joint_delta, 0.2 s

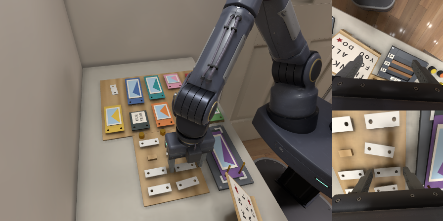R joints -3 38 5 92 -28 56 -45, 504 -176 19, 0 0 -100, -94 35 0, 68. L joints -15 19 0 86 -20 81 19, 460 183 196, 0 0 -100, 0 100 0, 110. Torso joints 415. Base. Camera 747 60 551, -42 -58 -70, -83 56 3

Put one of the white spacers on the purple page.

R500500500500500500500486 B500500500
